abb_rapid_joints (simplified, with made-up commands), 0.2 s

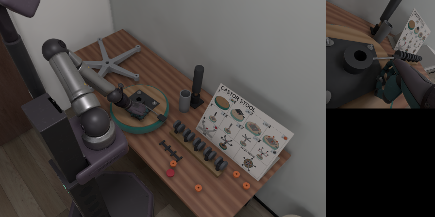R joints -83 66 -41 129 -2 -3 100, 359 124 64, 0 0 -100, 80 -60 0, 9, tips 18 29 107, 18 62 108, 7 45 63, -10 43 56, -22 42 51. Torso joints 671. Base. Camera -192 -673 1307, 43 47 -77, 74 -67 1
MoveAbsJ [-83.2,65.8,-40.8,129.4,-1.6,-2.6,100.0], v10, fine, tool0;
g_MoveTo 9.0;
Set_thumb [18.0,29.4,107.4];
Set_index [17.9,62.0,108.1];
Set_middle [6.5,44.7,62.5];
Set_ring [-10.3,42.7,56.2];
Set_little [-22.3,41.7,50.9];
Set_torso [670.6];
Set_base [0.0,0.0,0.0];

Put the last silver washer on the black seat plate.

MoveAbsJ [-83.1,65.9,-40.7,129.4,-1.5,-2.7,100.1], v10, fine, tool0;
g_MoveTo 7.3;
Set_thumb [18.0,28.8,107.5];
Set_index [17.9,62.4,108.1];
Set_middle [6.5,44.8,63.0];
Set_ring [-10.4,42.4,56.3];
Set_little [-22.0,41.7,50.7];
Set_base [-0.1,-0.1,0.0];
